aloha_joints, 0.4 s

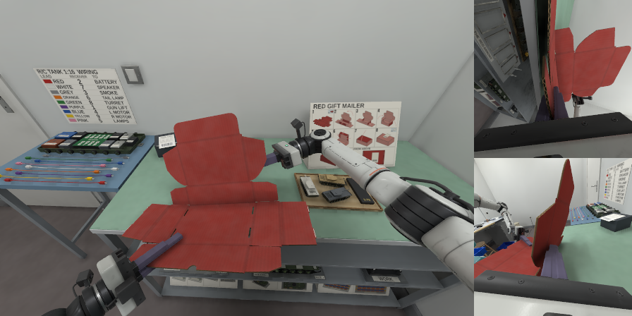R joints 70 16 -65 36 137 -85 -73, 572 -3 167, -21 93 -29, 93 11 -34, 0. L joints -25 69 -31 124 69 22 83, 385 181 55, 77 -61 -17, 36 21 91, 6. Torso joints 350. Base. Head 2 38. Camera 156 3 532, 79 3 -61, 4 -100 0
[-0.440, 1.209, -0.544, 2.167, 1.205, 0.392, 1.450, 0.05, 1.219, 0.284, -1.132, 0.627, 2.385, -1.487, -1.267, 0.00, 0.350, 0.000, 0.000, 0.000, 0.042, 0.659]

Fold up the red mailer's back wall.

[-0.460, 0.979, -0.488, 2.089, 1.321, 0.253, 1.011, 0.00, 1.224, 0.346, -1.285, 0.785, 2.279, -1.444, -1.235, 0.00, 0.350, 0.000, 0.000, 0.000, 0.042, 0.659]
